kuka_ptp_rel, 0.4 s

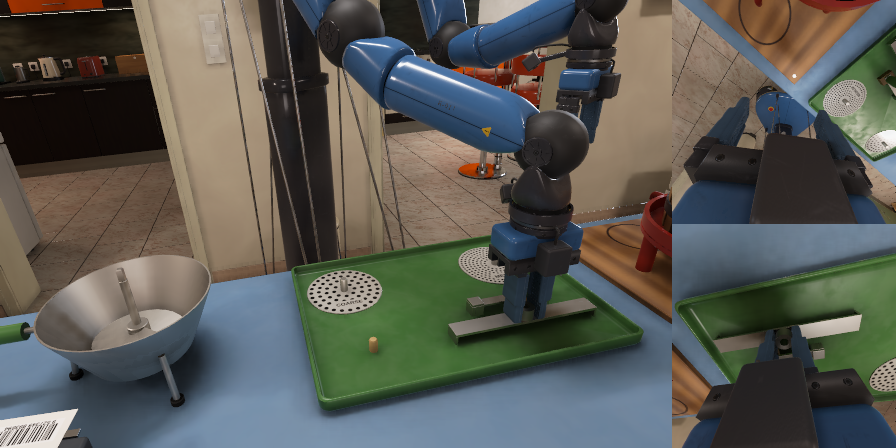R joints -2 32 43 0 -74 34, 596 -197 34, 0 0 -100, -53 -85 0, 23. L joints -14 18 92 0 -109 14, 523 106 181, 0 0 -100, 0 -100 0, 94. Torso joints 805. Base. Camera 776 -680 393, -68 60 -43, 68 73 -7

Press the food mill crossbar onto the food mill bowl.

R: PTP_REL {A1 0.88, A2 -4.97, A3 16.54, A4 0.01, A5 -11.52, A6 -0.90}
R: GRIP(0.0)
L: PTP_REL {A1 -0.04, A2 -0.11, A3 0.23, A4 -0.02, A5 -0.08, A6 0.03}
